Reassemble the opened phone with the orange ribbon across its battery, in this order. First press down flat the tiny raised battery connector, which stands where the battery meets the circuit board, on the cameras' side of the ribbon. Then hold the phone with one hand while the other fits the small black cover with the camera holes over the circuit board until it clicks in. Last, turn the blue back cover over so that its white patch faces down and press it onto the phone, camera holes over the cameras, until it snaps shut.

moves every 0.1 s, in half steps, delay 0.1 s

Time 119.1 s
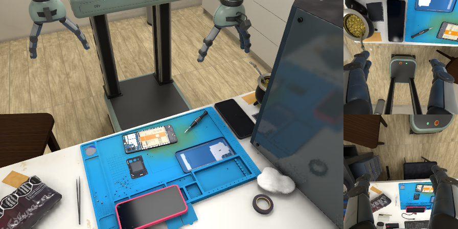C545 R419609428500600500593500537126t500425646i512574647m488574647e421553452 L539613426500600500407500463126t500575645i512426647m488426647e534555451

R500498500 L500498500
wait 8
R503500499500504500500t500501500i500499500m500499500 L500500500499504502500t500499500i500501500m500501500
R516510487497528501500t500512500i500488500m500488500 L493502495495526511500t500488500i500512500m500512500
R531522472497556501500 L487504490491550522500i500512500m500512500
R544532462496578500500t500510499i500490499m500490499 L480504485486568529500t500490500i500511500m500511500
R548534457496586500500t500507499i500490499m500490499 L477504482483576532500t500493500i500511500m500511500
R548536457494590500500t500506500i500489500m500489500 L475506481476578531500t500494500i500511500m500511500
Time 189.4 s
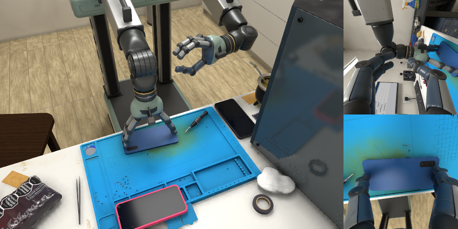C545 R483661387502599490404499472126t500424645i512574646m488576646e474596415 L506612413415499448499600499030t500524645i512477646m488477647e550606467

hold
R497518497t500505502
R497494497m500493502
R492466499
R481436505t500506502
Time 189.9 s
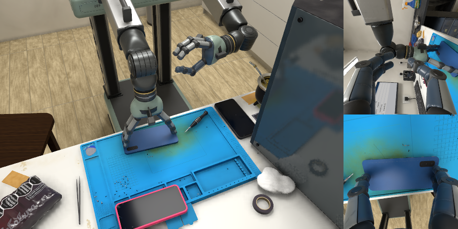C545 R483660386502600490404499472126t500424645i512574646m488574647e474596415 L506612412415499448499600499030t500524645i512477646m488477647e550606467

R466410514t500502500m500499500
R450396523t500497499m500503499
R434394529m500504499
R426394532t500497499
R431404530m500502499
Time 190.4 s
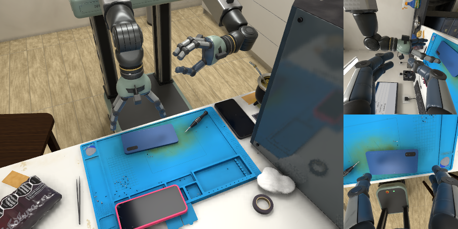C545 R474642390502599490404499472126t500426646i512574646m488573647e467581419 L506612412415499448499600499030t500524645i512477646m488477647e550606467

R453434520
hold
hold
hold
hold
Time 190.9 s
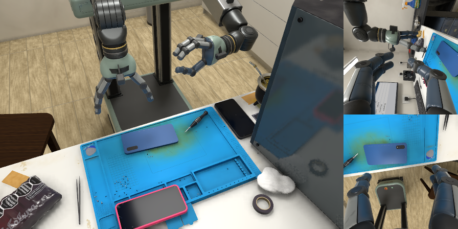C545 R467632393502599490404499472126t500425646i512574646m488574646e459571423 L506612412415499448499600499030t500524645i512477646m488477647e550606467

hold
hold
hold
hold
hold
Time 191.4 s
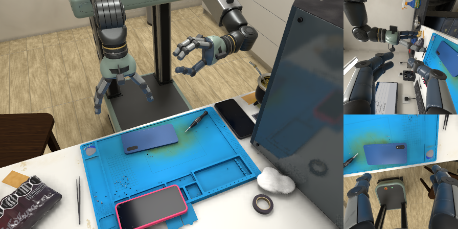C545 R467632393502599490404499472126t500425646i512574646m488574646e460571423 L506612412415499448499600499030t500524645i512477646m488477647e550606467

hold
hold
hold
hold
hold
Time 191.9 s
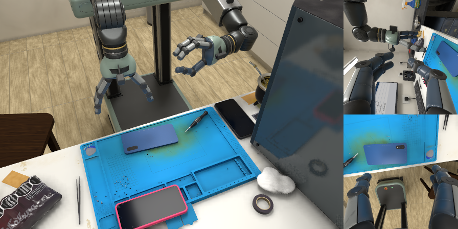C545 R467632393502599490404499472126t500425646i512574646m488574646e460571423 L506612412415499448499600499030t500524645i512477646m488477647e550606467

done
